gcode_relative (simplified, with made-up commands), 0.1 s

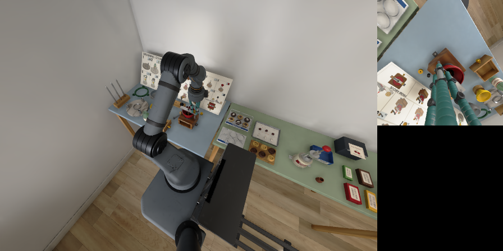R 217 -437 159, 0 0 -100, 1 100 0, 25. Camera -26 106 847, 27 -49 -83, -88 -48 0

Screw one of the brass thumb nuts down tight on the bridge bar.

G91 G1 X0.0 Y0.0 Z0.0 A0.0 B0.0 C0.1 S34.3
